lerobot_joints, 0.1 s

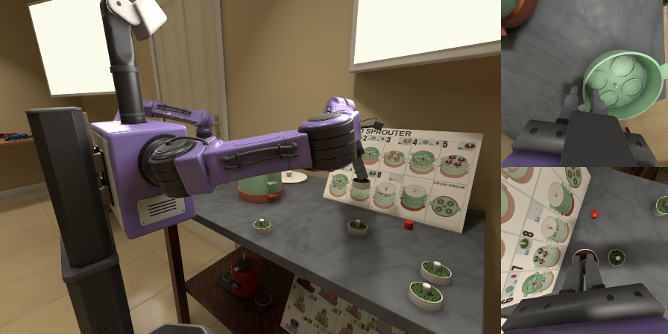R joints 106 52 81 87 -65 -113 -58, 605 -351 150, 24 -30 -93, -78 -62 0, 11. L joints 151 64 33 130 -44 -92 -37, 386 263 97, 0 0 -100, -90 43 0, 26. Torso joints 645. Base. Camera -106 -715 396, 58 76 -28, 79 -61 -4
{"right_j1.pos": 106.3, "right_j2.pos": 51.8, "right_j3.pos": 80.9, "right_j4.pos": 87.1, "right_j5.pos": -65.2, "right_j6.pos": -113.2, "right_j7.pos": -57.7, "right_grip.pos": 12, "left_j1.pos": 151.3, "left_j2.pos": 64.5, "left_j3.pos": 33.0, "left_j4.pos": 130.1, "left_j5.pos": -44.4, "left_j6.pos": -92.2, "left_j7.pos": -36.8, "left_grip.pos": 28, "t1.pos": 645.3, "forward.pos": 0.0, "left.pos": 0.0, "turn_left.pos": 0.0}

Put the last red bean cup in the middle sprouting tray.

{"right_j1.pos": 109.2, "right_j2.pos": 44.8, "right_j3.pos": 80.4, "right_j4.pos": 89.4, "right_j5.pos": -58.6, "right_j6.pos": -118.4, "right_j7.pos": -46.5, "right_grip.pos": 0, "left_j1.pos": 151.3, "left_j2.pos": 64.5, "left_j3.pos": 33.0, "left_j4.pos": 130.1, "left_j5.pos": -44.3, "left_j6.pos": -92.3, "left_j7.pos": -36.8, "left_grip.pos": 28, "t1.pos": 644.6, "forward.pos": 0.0, "left.pos": 0.0, "turn_left.pos": 0.0}
